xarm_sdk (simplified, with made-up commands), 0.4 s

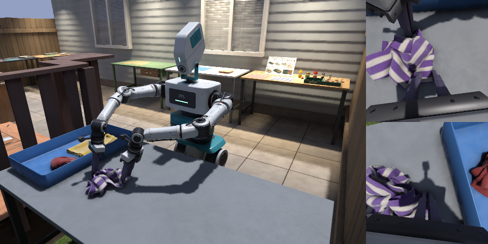R 676 -168 16, 23 -1 -97, -27 -96 -5, 7. L 589 -14 16, 13 -32 -94, -97 -25 -4, 37. Base. Camera 1239 898 739, -72 -59 -37, -63 78 -1
right.set_servo_cartesian([675.9, -168.0, 15.5, -177.0, -13.0, -16.3])
right.set_gripper_position(47)
left.set_servo_cartesian([589.5, -13.9, 16.4, -177.3, -20.2, -76.3])
left.set_gripper_position(244)
base.move(0.0, 0.0, 0.0)

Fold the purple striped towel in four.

right.set_servo_cartesian([678.3, -161.2, 9.7, -177.4, -12.5, -16.3])
right.set_gripper_position(3)
left.set_servo_cartesian([602.3, -10.4, 11.6, -177.4, -19.9, -76.2])
left.set_gripper_position(60)
base.move(0.2, 0.0, 0.0)
